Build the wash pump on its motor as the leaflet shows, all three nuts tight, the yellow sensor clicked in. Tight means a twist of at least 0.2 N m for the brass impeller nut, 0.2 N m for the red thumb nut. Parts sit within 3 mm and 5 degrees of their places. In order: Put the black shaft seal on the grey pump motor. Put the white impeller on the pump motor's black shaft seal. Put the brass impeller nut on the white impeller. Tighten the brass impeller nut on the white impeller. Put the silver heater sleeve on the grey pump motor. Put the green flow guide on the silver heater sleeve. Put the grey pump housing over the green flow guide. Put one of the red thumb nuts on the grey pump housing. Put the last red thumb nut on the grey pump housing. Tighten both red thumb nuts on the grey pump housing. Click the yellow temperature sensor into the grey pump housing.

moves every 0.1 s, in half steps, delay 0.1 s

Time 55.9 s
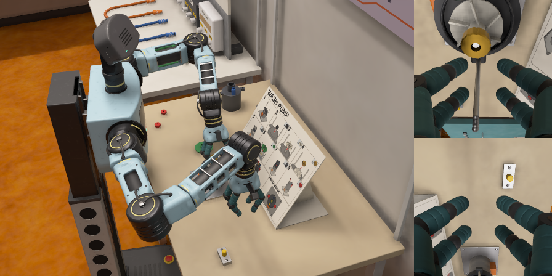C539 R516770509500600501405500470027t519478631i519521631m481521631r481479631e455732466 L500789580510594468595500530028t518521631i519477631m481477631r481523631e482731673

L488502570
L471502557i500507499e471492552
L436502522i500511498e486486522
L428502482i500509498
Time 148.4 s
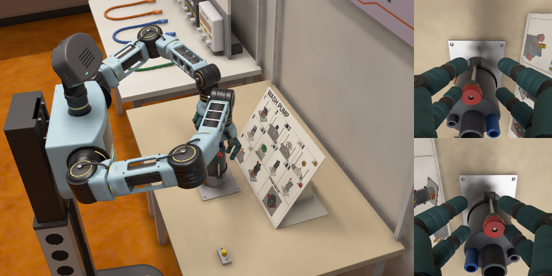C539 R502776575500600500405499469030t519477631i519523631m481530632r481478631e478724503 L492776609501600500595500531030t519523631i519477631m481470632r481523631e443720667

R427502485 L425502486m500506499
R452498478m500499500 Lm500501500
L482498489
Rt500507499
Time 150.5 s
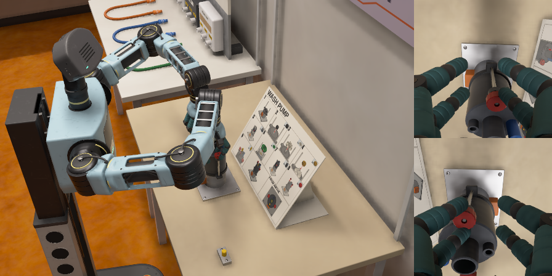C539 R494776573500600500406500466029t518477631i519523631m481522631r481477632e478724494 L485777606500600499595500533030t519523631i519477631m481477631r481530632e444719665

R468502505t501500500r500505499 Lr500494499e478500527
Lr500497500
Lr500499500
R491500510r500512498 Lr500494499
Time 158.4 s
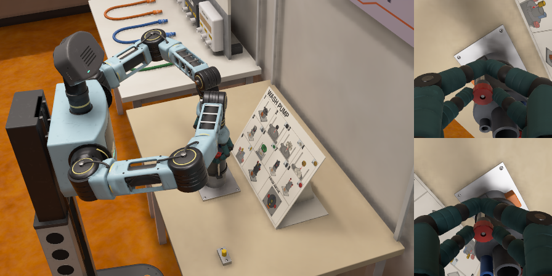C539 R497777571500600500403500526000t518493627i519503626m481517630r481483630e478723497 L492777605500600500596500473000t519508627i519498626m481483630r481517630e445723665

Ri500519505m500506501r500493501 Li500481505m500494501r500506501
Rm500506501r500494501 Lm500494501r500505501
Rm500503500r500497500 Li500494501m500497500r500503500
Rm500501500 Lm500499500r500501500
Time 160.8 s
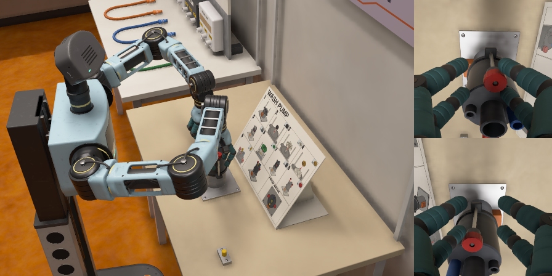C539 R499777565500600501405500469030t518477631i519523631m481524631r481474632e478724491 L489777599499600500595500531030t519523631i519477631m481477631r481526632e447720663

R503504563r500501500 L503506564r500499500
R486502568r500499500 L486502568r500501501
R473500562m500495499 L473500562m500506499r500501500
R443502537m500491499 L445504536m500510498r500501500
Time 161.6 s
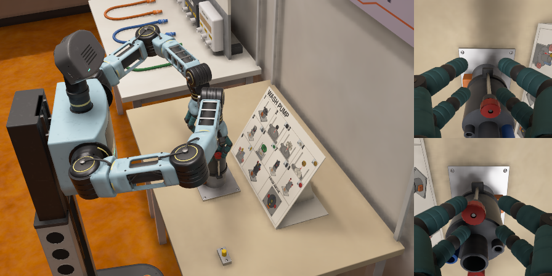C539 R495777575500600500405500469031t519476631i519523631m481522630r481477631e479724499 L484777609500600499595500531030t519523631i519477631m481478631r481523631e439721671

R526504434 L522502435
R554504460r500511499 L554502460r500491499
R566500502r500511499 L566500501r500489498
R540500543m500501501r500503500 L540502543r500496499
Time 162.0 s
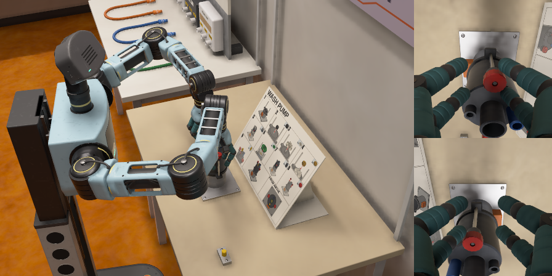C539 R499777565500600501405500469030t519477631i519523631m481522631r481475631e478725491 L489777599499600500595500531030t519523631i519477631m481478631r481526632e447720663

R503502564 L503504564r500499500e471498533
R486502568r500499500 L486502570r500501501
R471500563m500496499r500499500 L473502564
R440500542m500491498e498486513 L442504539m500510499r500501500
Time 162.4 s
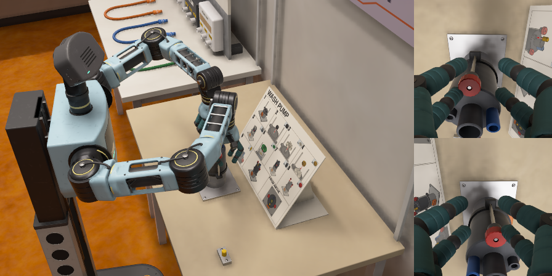C539 R504777571499600500405499469030t519477631i519523631m481530632r481478631e479725500 L493776605500600500595501530030t519523631i519477631m481469632r481522631e444721665

R429502503m500489498e497486472 L429504501m500511499
R455502456m500496499 L456500458m500504500
R494500432 L492498435m500501500
R511500427m500501500 L509500427m500499500
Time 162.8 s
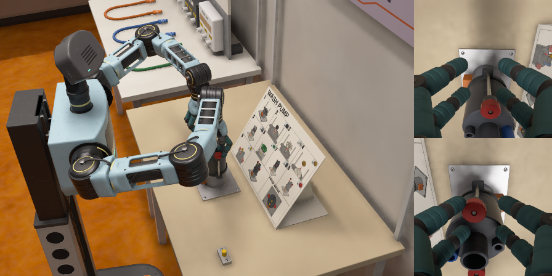C539 R495777575500600500405500469032t519475632i519523631m481522631r481477631e479723500 L484777609500600499595500531030t519523631i519477631m481478631r481523631e439720671

R518504430 L513502434
R537506441 L530502445m500499500r500496500
R541512467r500505500 L538500468r500491499
R524514515 L522500516r500488498
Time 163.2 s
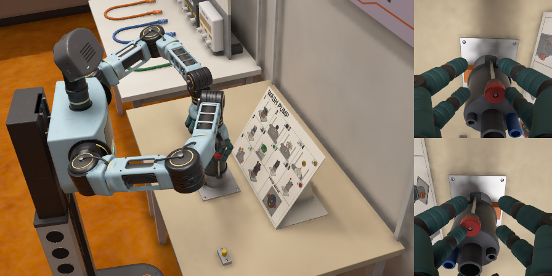C539 R497775568501600501405501468030t519477631i519523631m481522631r481475631e477724491 L487777602500600500595500532030t519523631i519477631m481478631r481532632e446719663

R500502555496496499500t500498500i500501500m500502500r500499500 L499500551497496499500t500501500i500499500m500498500r500498499
R490500550497480499500 L486502545497480499500
R497502522499464498500 L487502517499464498500
R506504498502454499500i500501500 L492502494502454499500i500499500r500502500
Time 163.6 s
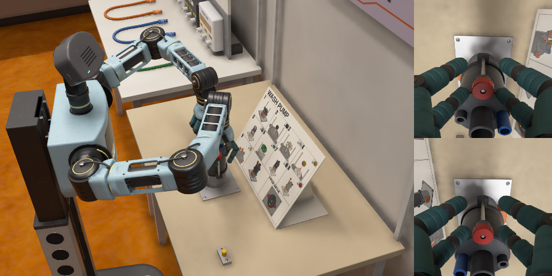C539 R500777571500600500406500466032t519476631i519524631m481524631r481476631e478724497 L489777605500600499594500534032t519524631i519476631m481476631r481523631e444721666

R506504494502458499500 L494504489503458501500
R502502499500472500500 L494504496501472502500
hold
hold
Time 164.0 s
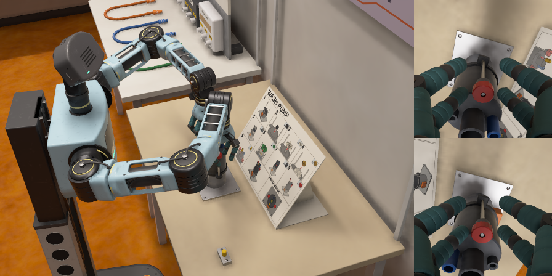C539 R501777571500600500417500444033t519475631i519524631m481524631r481475631e479725498 L488777604500600500583500556033t519524631i519476631m481476631r481525631e443720666

hold
hold
hold
R500502500t500504500i500497500m500497500r500503500 L497500499501502497500t500496500i500504500m500504500r500497500
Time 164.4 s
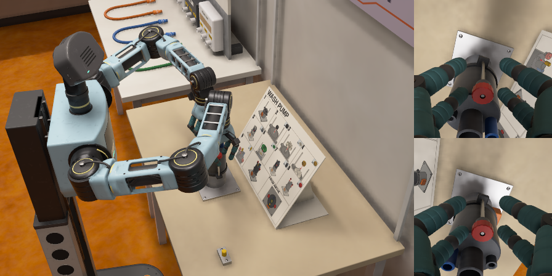C539 R501777572500600500418500443033t519475631i519524631m481524631r481475631e479725499 L488777604499600500582501557033t519524631i519476631m481475631r481525631e443720666

R500502500499502498500t500507500i500493500m500494500r500507500 Lt500489500i500511500m500511500r500489500
Rt500508498i500488497m500489497r500512497 L499500498t500494500i500506500m500506500r500494500
Rt500504500i500496500m500497500r500504500 Lt500492497i500512496m500513496r500488497
Rt500504501i500496501m500502501r500499501 L499502498t500485493i500523489m500525488r500475489
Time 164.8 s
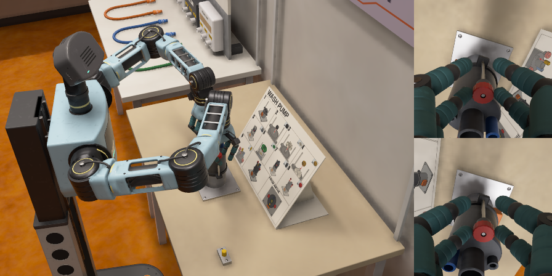C539 R501777572500600500418500443021t519481631i519518630m481520630r481481631e479725499 L488777604500600500583500556018t519517632i519482631m481481632r481520631e443720666

R497500499500504500500t500503501m500502501 L499502498500502500500t500477487i500534479m500537477r500463478
R497502497500516500500i500498500m500499500r500502500 L500502500500516500500t500481489i500528481m500539475r500462476
R494502496500530500500t500511495i500483493m500480493r500520493 L503500501500530500500t500485491i500522485r500462476e500496500
R492502494502542499500t500521489i500469482m500466483r500534482 L504500501500542500500t500486492
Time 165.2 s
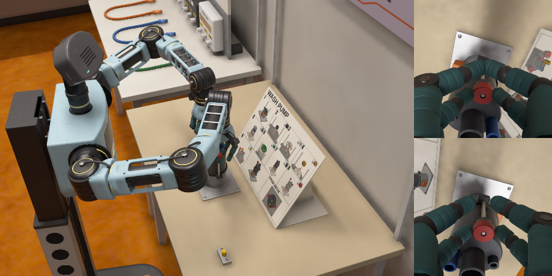C539 R501777572500600500416500446013t519485631i519515631m481521631r481480632e479725499 L488777604500600500584500554000t519507626i519497625m481483631r481518630e443720666

R492500494502544499500t500524486i500466476m500459475r500540474 L504500501500544500500
R492500496500532500500t500516491i500476483m500462478r500538477 L503500501500532500500
Rt500514492i500478485m500465479r500535479
R497500503500506500500t500513493i500480487m500466481r500533481
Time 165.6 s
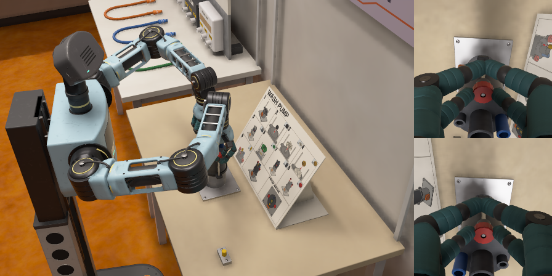C539 R500777571501600500406501467000t519494627i519504626m481518631r481484631e479724497 L489777605500600500594500533000t519507626i519497625m481484630r481517630e444720666

R497500503t500512493i500481488m500468482r500532482 L498500501
Rt500512494i500482489m500468483r500531483
Rm500469483
Rr500530483
Rt500511494i500483489m500469484r500530484
Rm500470484
R496500501500508500500t500511495i500483490m500470485 L500500500499510498500
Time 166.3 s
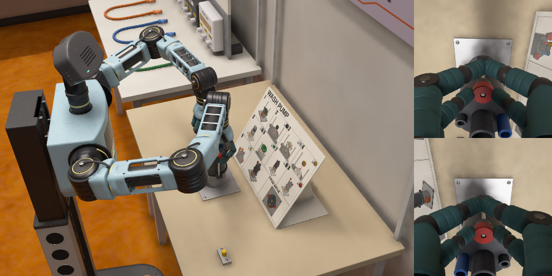C539 R500777571501600500405500469000t519493627i519504627m481518631r481484631e479724498 L489777605500600501595500531000t519507626i519497625m481483630r481517630e444720666

R494500500500522500500r500529485 L503500501500524500500
R491500499500538500500 L505500502500538500500
R491500499502546499500i500484490 L505500502500546500500
R493500498502542499500t500510494m500471485r500528485 L504500501499542498500
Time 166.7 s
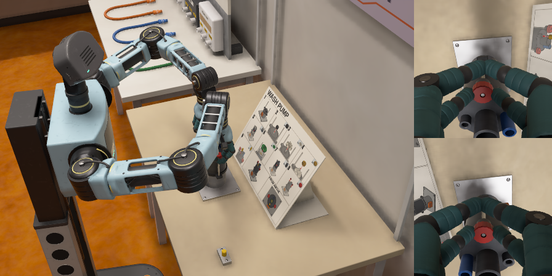C539 R499777571501600500402500483000t519493628i519504627m481518631r481484631e479724497 L490777605500600500598500518000t519507626i519497625m481483631r481517630e444721666

Rt500510495i500485491m500472486r500528486 L503500501499528498500
R496500499501512502500t500509495r500527486 L500500500500514500500
Rt500510495r500528486
hold
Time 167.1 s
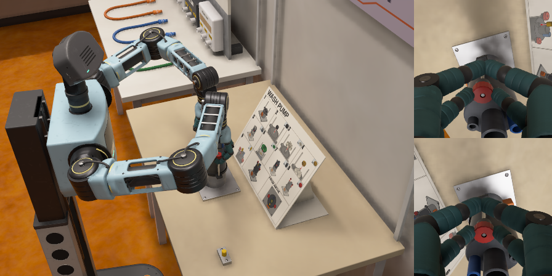C539 R499777571500600500400500497000t519493628i519504627m481518631r481484631e478724497 L491777605500600500600500503000t519507626i519497625m481483631r481517630e444721666

hold
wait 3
R496500499500518500500 L502500499500518500500
R493500498500534500500 L504500499500534500500
R491500499500546500500 L506500498500546500500
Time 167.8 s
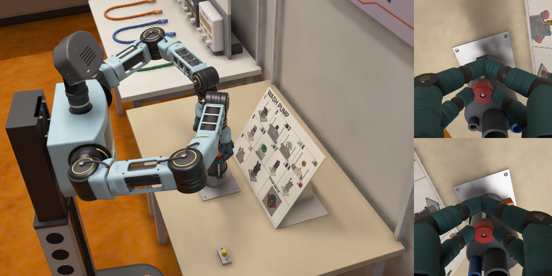C539 R499777571500600500400500502000t519493628i519504627m481518631r481484631e478724497 L491777605500600501600500498000t519507626i519497625m481483631r481517630e444721666

R492500501500546500500 L506500498499548498500
R494500500500534500500 L504500499499534498500
hold
L500500500500508500500
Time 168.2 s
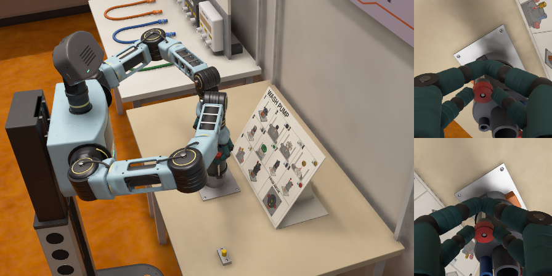C539 R497777571500600500403500525000t519493628i519504627m481518631r481484631e478723497 L492777605500600500597500475000t519507626i519497625m481483631r481517630e445722665

hold
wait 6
Rt500509496i500486492m500473487r500526487 Lt500487493i500520487m500536478r500465479
Rt500501499i500496498m500483493r500516493 Lt500497498i500508496m500524488r500477489
Rt500489503i500511503m500497499r500501499 Lt500511503i500489504m500504498r500497498
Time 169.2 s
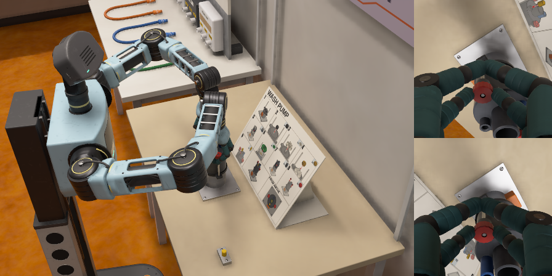C539 R497777571500600500403500526000t519493628i519504627m481518631r481484631e478723497 L492777605500600500596500473000t519507626i519497625m481483631r481517630e445722665

Rt500484503i500519504m500505500r500494500 Lt500517505i500479506m500493501r500507501
Rm500505500r500493500 Lt500515504m500492501r500508501
R498502501m500504500r500493500 Lm500493500r500508501
Rm500502500r500497500 L497502499m500496500r500504500
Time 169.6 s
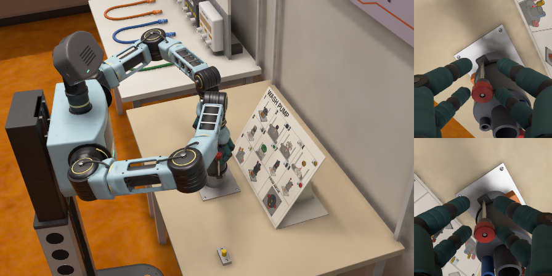C539 R498777571500600500404500526026t519478631i519520630m481523631r481478631e478723497 L492777605500600500596500473028t519523631i519479631m481477631r481523631e445722665

Lm500499500r500501500
R497502499500494500500r500501500 Lm500501500r500499500
R501500497500480500500m500499500
R503500497500464500500
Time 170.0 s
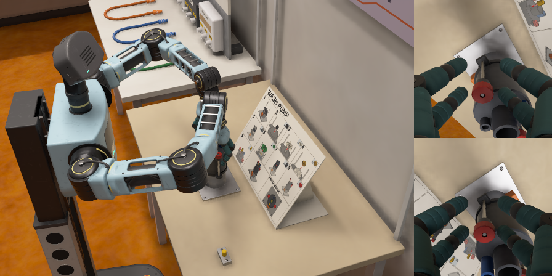C539 R498777571500600500403500525029t519477631i519523631m481524631r481476631e478723497 L492777605500600500596500473032t519524631i519476631m481475631r481525631e445722665

R506500498499456498500
R506502498499452498500
R506502500500452500500
R504502501500452500500
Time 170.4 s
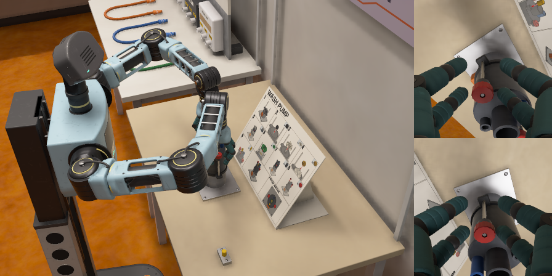C539 R499777570500600500400500499030t519477631i519523631m481523631r481477631e478724497 L492777605500600500596500473032t519524631i519476631m481475631r481525631e445722665

R504502501500452500500
R503500508500458500500
R495500523500472500500
R481498532
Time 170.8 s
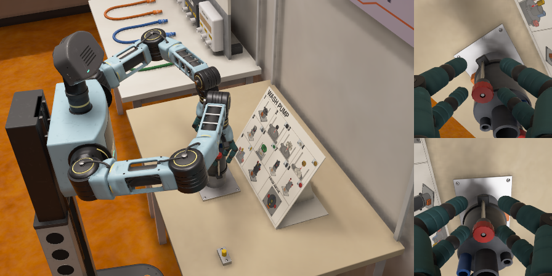C539 R500777571500600500404500472030t519477631i519523631m481523631r481477631e479725498 L492777605500600500596500473032t519524631i519476631m481475631r481525631e445722665

R459500523
R456500500
R482500472
R511500452
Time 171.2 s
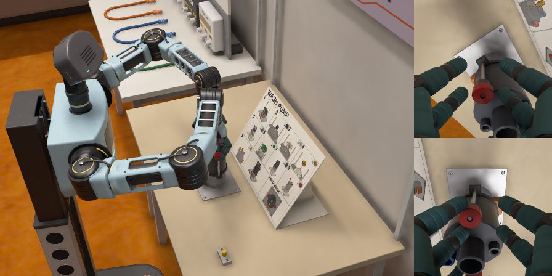C539 R494777574500600500405500469030t519477631i519523631m481523631r481477631e479724500 L492777605500600500596500473032t519524631i519476631m481475631r481525631e445722665

R518502435
R528502427
R563506444r500506499
R574506487r500513499
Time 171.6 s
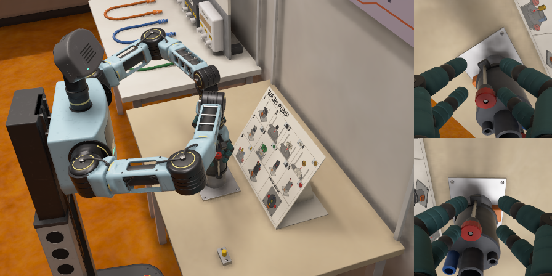C539 R498776567500600500405500468030t519477631i519523631m481523631r481470632e478725493 L492777606500600500596500473032t519524631i519476631m481475631r481525631e445722665

R541502539r500505499
R499500566r500501500
R485500573
R475498562
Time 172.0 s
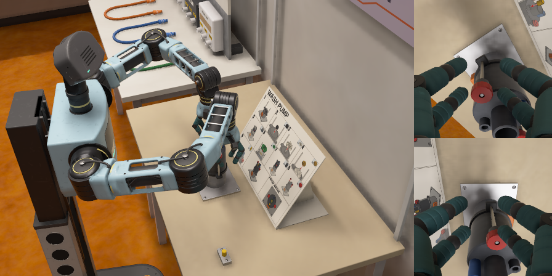C539 R505777570499600498405499469030t519477631i519523631m481528632r481478631e479725498 L492777605500600500596500472032t519524631i519476631m481475631r481525631e445722665

R440500540e499488515
R427502502m500487498
R455502461m500494499
R494500439m500499500
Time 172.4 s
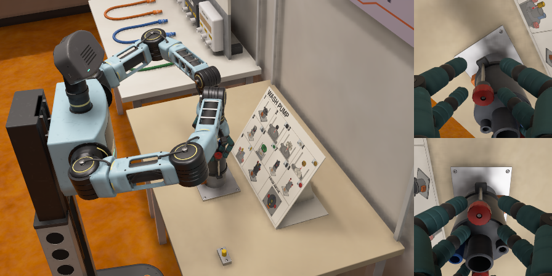C539 R496777576501600499405500469030t519477631i519523631m481523631r481478631e479724502 L492777606500600500596500473032t519524631i519476631m481475631r481525631e445722665

R509500429
R525502430
R556502460r500511498
R571500503r500511498
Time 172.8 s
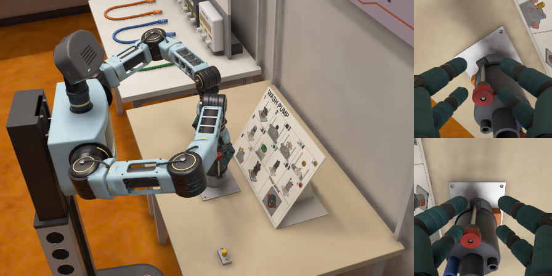C539 R498777565500600500405500469030t519477631i519523631m481523631r481472632e478724492 L492777605500600500596500473032t519524631i519476631m481475631r481525631e445722665

R540502543r500503499
R502504561
R485502567
R472500560
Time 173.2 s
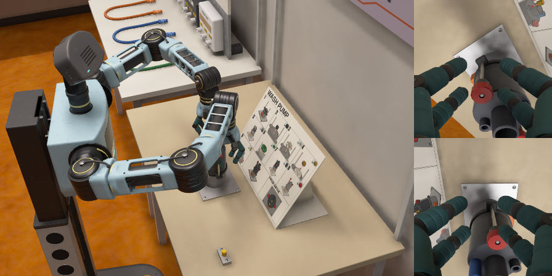C539 R505777570499600499405499469030t519477631i519523631m481528632r481478630e479725498 L492777605500600500596500472032t519524631i519476631m481475631r481525631e445722665

R435500546m500492498
R424502507m500487497
R455502463m500494498
R495500436m500499500
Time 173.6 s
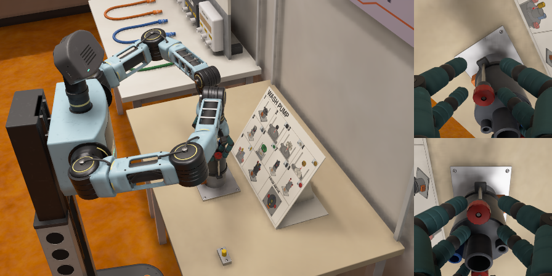C539 R496777576501600499405500469031t519476631i519523631m481523630r481478630e479724502 L492777606500600500596500473032t519524631i519476631m481475631r481525631e445722665

R511500428r500499501
R514504430
R527504455r500511499
R531502498r500511498
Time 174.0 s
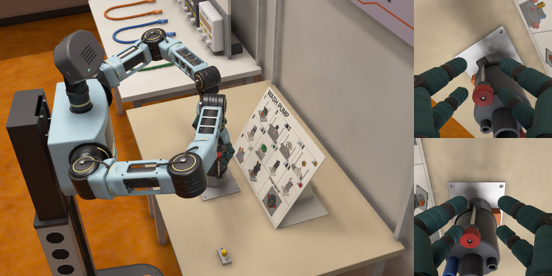C539 R497777565500600500405500469030t519477631i519523631m481523631r481472632e478724492 L492777605500600500596500473032t519524631i519476631m481475631r481525631e445722665

R521500537r500504499
R504502547500494500500t500499500i500502500m500502500r500499500
R497502533499480498500r500497500
R498502513501464497500
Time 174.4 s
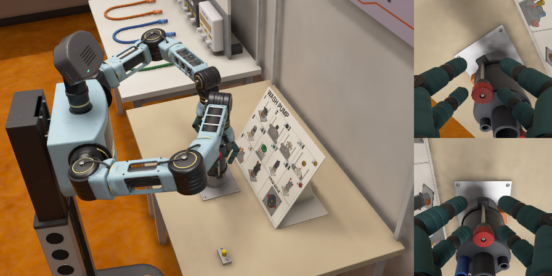C539 R501777570499600500405499468031t519476631i519524631m481524631r481478631e478725496 L492777605500600500596500473032t519524631i519476631m481475631r481525631e445722665

R503502503501454497500
R505502502502458499500
R503502503500472500500
hold
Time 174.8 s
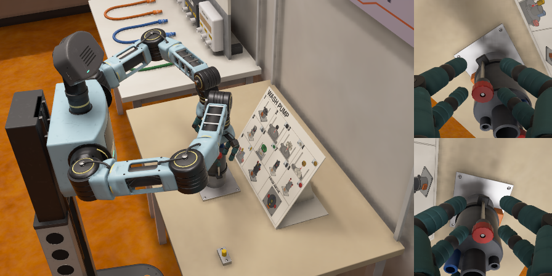C539 R501777571500600500416500446033t519476631i519525631m481525631r481475631e479725498 L492777605500600500596500473032t519524631i519476631m481475631r481525631e445722665

hold
hold
R496502499t500503500i500497500m500497500r500503500
R494502502500502500500t500511500i500489500m500489500r500512500
Ri500489500m500489500r500511500
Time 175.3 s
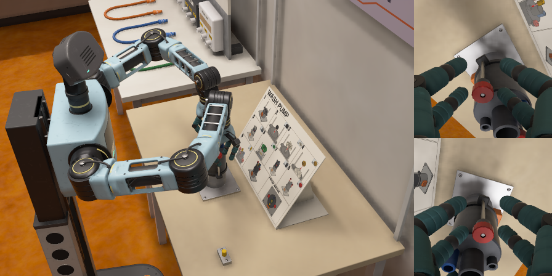C539 R501777571500600500418500443032t519476631i519524631m481524631r481476631e479726498 L492777605500600500596500473032t519524631i519476631m481475631r481525631e445722665

Rt500506498i500489497m500490497r500511497
Rt500512494i500479490m500478490r500523489
R497500499500504500500t500519488i500470480m500466479r500535478
R495500498500516500500t500518489i500473481m500463476r500537475
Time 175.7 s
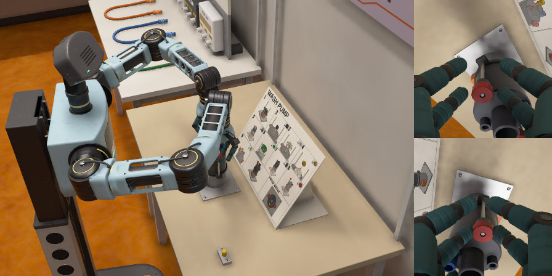C539 R501777572500600500417500444004t519488629i519509628m481517631r481482631e479726499 L492777605500600500596500473032t519524631i519476631m481475631r481525631e445722665

R492500496500530500500t500514492i500480486r500537476
R490500495500542500500t500513493i500481487m500464477
R490500495500544500500
R492500496500532500500
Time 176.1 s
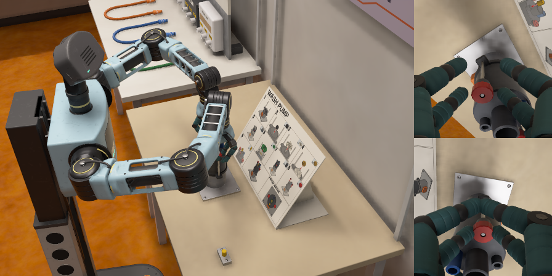C539 R501777571500600500410500456000t519493626i519503624m481517630r481483630e479725498 L492777605500600500596500473032t519524631i519476631m481475631r481525631e445722665

R495500498500518500500
hold
hold
hold
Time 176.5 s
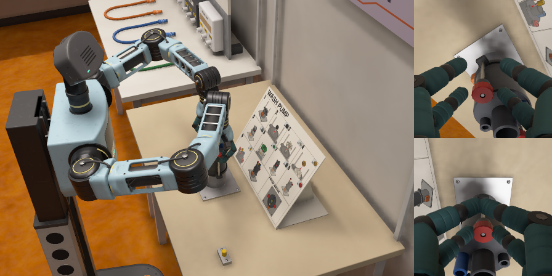C539 R500777571500600500405500469000t519493626i519503624m481517630r481483631e479725498 L492777605500600500596500473032t519524631i519476631m481475631r481525631e445722665

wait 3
R493500498502518499500
R490500497502534499500
R489500498500548500500e497486499
R489500498500548500500e497486499
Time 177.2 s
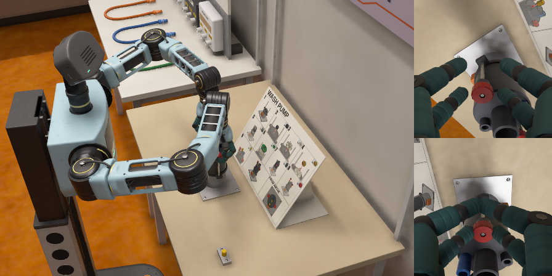C539 R499777571500600500402500479000t519493626i519503624m481517630r481483631e479725497 L492777605500600500596500473032t519524631i519476631m481475631r481525631e445722665

R491500499500536500500e499490503
hold
hold
hold
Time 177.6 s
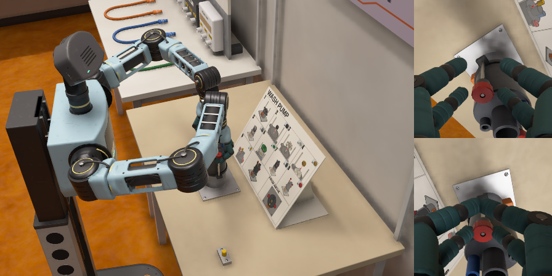C539 R499777571500600500400500497000t519493626i519503624m481517630r481483631e478723497 L492777605500600500596500473032t519524631i519476631m481475631r481525631e445722665

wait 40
Rt500511494i500483489m500466479r500535479 L497484499
Rt500502500i500495498m500479490r500522490 L496466499500498500500e497480497
Rt500489504i500513505m500498499r500503498 L493444505500494500500e490470501
R497496497t500484505i500520507m500506501r500494501 L484436516500488500500
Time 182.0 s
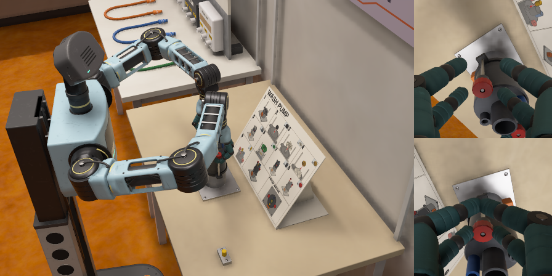C539 R499777571500600500400500497000t519491627i519504625m481517630r481482631e478723497 L492773605500600500596500473032t519524631i519476631m481475631r481525631e445721665

R497482499m500507501r500494501 L466446541500478500500
R497466497i500512503m500507501r500495501 L446468570500468500500
R498452494500506500500m500503500r500497500 L430492592500460500500
R496450482500510500500r500499500 L423508603500458500500
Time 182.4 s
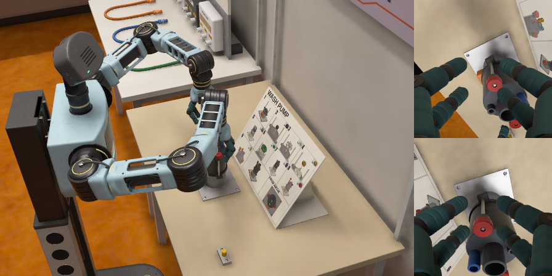C539 R498773571500600500400500498029t519477631i519522631m481524631r481476632e478722497 L486765613501600500599499486032t519524631i519476631m481475631r481525631e439718670

R497470454500522500500m500499500 L420518606501456502500
R497498423500530500500r500501500 L420522604501456502500
R496528398500538500500 L424522598501458504500
R495544387498542501500 L429518588501462504500
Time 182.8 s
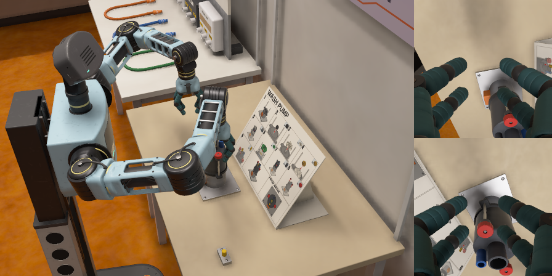C539 R498769562501600501401501511031t519476631i519523631m481524631r481476631e477720491 L473767631502600499599499512032t519524631i519476631m481475631r481525631e421722683

R494556386498546501500 L444514570501470504500
R495560387499546503500t500502500i500499500m500499500r500502500 L458508550503478501500
R495564387499546503500t500504499i500494498m500494498r500507498 L478506527
R497564387501546502500t500504500i500496500m500496500r500504500
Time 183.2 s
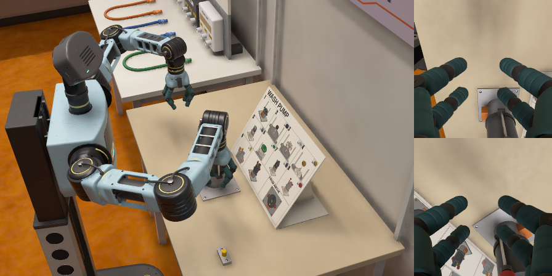C539 R498778543501600501407500537029t519477631i519523631m481523631r481477631e472724473 L464769643501600500596499529032t519524631i519476631m481475631r481525631e405728688

R495566387498546501500t500503499i500495499m500495499r500505499 L496502501501498502500
R496564389498546501500t500499500i500501500m500501500r500499500
R494564390498546501500t500500501i500500501m500500501r500499500
R494562390500546500500t500500501i500501501m500501501 L498502501
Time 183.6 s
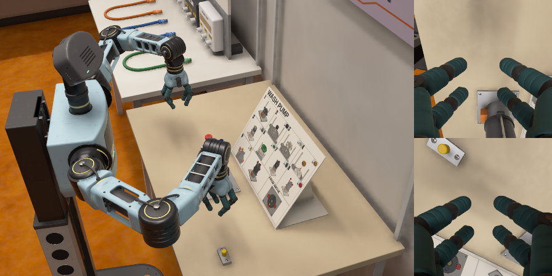C539 R497789524500600500421500561023t519480631i519519630m481519630r481481631e462730458 L463769643500600500595500531032t519524631i519476631m481475631r481525631e403729689

R494560392500544500500t500501500
R494554398498540501500
R495542419498532501500
R497530442498524501500
